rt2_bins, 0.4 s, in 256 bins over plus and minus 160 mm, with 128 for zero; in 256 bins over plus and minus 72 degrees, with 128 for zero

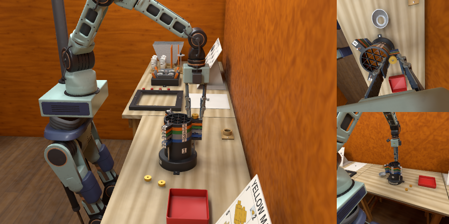R 518 -147 225, 0 0 -100, 100 6 0, 34. Base. Camera 505 -1315 718, -7 92 -39, 100 7 -1

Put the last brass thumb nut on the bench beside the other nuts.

0 128 128 128 128 128 39 192 128 128 128
